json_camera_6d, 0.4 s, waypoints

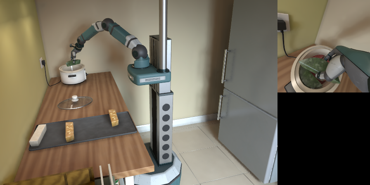R -610 -287 2073, -19 96 18, -53 -26 81, 24, tips 14 19 124, 15 72 125, 6 45 63. Base. Camera 711, -4 -92 -38
{"arm": {"position": [-0.610, -0.287, 2.073], "rotation": [-0.828, -0.055, -0.559, -0.528, -0.259, 0.809], "gripper": 0.024, "thumb": [0.014, 0.019, 0.124], "index": [0.015, 0.072, 0.125], "middle": [0.006, 0.045, 0.063]}, "base": [0.000, 0.000, 0.000]}

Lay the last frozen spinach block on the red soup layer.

{"arm": {"position": [-0.639, -0.304, 2.142], "rotation": [-0.849, -0.299, -0.436, -0.332, -0.342, 0.879], "gripper": 0.009, "thumb": [0.017, 0.039, 0.120], "index": [0.017, 0.052, 0.121], "middle": [0.006, 0.045, 0.063]}, "base": [0.000, 0.000, 0.001]}
